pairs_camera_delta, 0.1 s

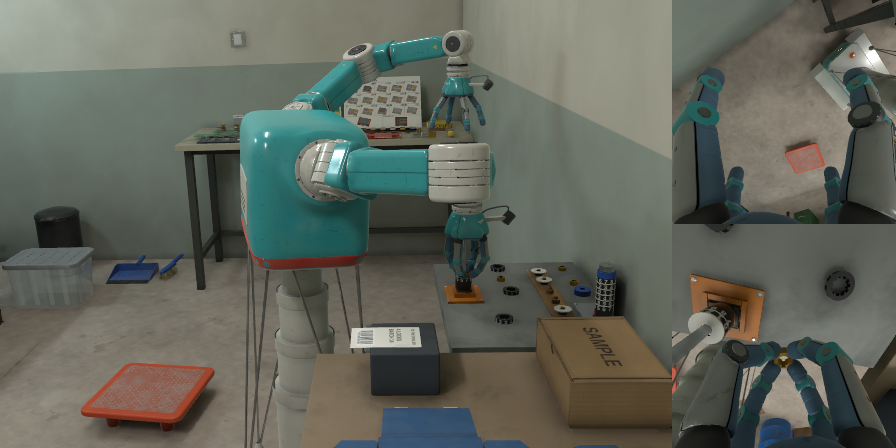R 263 96 1441, 4 96 27, -58 24 -78, 13, tips 0 -13 122, 13 0 122, 0 13 122, -14 0 122. L 334 -276 1961, 4 96 27, 19 26 -95, 126, tips 0 73 123, 73 0 123, 0 -73 123, -73 0 123. Base. Camera 583, -4 -96 -28

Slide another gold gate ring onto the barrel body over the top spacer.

R: position x=+0 y=-56 z=+9 rotation rx=+0.2 ry=+5.8 rz=+1.7 grip=-13 thumb thumb_x=+0 thumb_y=+7 thumb_z=-4 index index_x=-11 index_y=+0 index_z=-5 middle middle_x=+0 middle_y=-10 middle_z=-5 ring ring_x=+11 ring_y=+0 ring_z=-6 | L: position x=+0 y=+0 z=+0 | base forward=+0 left=+0 turn_left=+0.0
